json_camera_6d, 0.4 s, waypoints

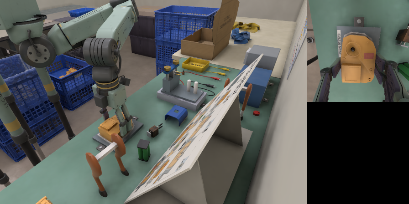R -123 73 620, 3 81 58, 84 29 -45, 71. Base. Camera 461, -3 -81 -58
{"arm": {"position": [-0.123, 0.073, 0.620], "rotation": [0.539, -0.507, 0.673, 0.842, 0.293, -0.453], "gripper": 0.071}, "base": [0.000, 0.000, 0.000]}

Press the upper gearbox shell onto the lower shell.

{"arm": {"position": [-0.122, 0.086, 0.630], "rotation": [0.539, -0.505, 0.674, 0.842, 0.301, -0.448], "gripper": 0.065}, "base": [0.000, 0.000, 0.000]}
